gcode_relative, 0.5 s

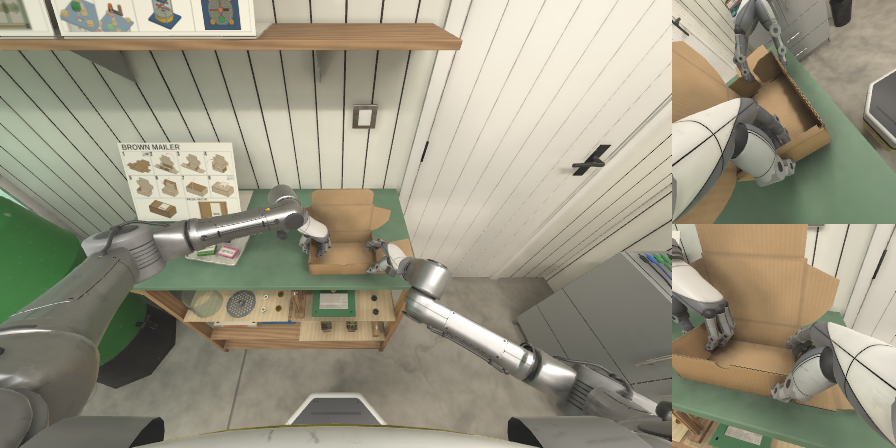R 536 -109 51, 12 53 -84, 99 -7 10, 69, tips 15 32 137, 25 118 131, 6 117 132, -13 123 127. L 592 80 41, -1 21 -98, -5 98 21, 17, tips 16 -36 132, 25 -67 133, 6 -72 134, -11 -73 131. Base. Head 0 48. Camera 133 0 695, 67 0 -74, 0 -100 0

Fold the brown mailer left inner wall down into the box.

T1 G91 G1 X0.0 Y0.3 Z0.1 A0.0 B0.0 C0.0 S69.1
T2 G91 G1 X-0.2 Y3.3 Z0.3 A-7.8 B-0.3 C0.1 S0.0
T2 M100 (thumb) -0.1 -8.1 -3.1
T2 M100 (index) -0.8 5.9 -1.7
T2 M100 (middle) 0.0 4.6 -0.9
T2 M100 (ring) 0.0 3.8 0.0
